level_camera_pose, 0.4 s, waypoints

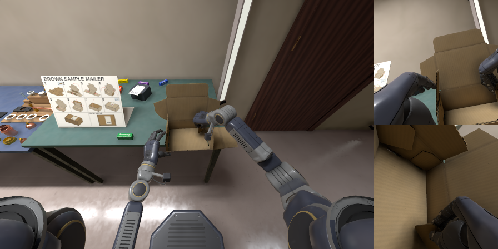R 80 548 463, 15 94 29, -86 -2 52, 0, tips 13 42 124, 20 55 127, 6 52 125, -13 48 122, -25 47 109. L -103 513 334, 37 59 71, 24 68 -69, 96, tips 15 12 123, 20 -97 126, 4 -107 126, -12 -107 121, -28 -103 103. Base. Head 0 49. Camera 1382, 0 75 66, 100 0 0
R520637366515594529414498552000t500500500i500500500m500500500r500500500l500500500 L474628333537559571524568431096t500500500i500500500m500500500r500500500l500500500 B500500500 E500500

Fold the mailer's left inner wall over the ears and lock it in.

R520641365515596525415500552001t507536479i499475488m500490495r502494497l497501501 L474628334538559571524568431096t500499500i501502500r500499500l500499500 E499500
